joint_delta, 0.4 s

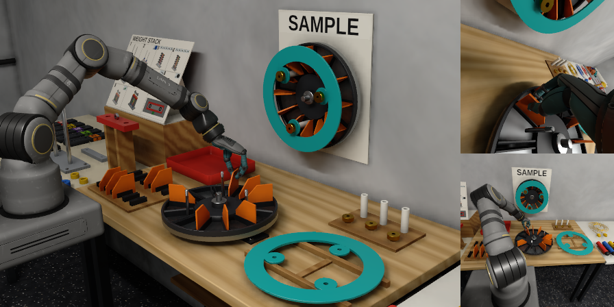R joints -27 52 -36 86 -10 31 74, 592 -72 887, 0 1 -100, 52 -86 0, 1, tips 13 33 104, 17 46 105, 3 46 105. Torso joints 576. Base. Camera -351 -1185 1430, 61 73 -31, 76 -65 -4

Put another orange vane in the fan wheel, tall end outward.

R494492496534503456513499t500505499i500497499m500499499 B500500500
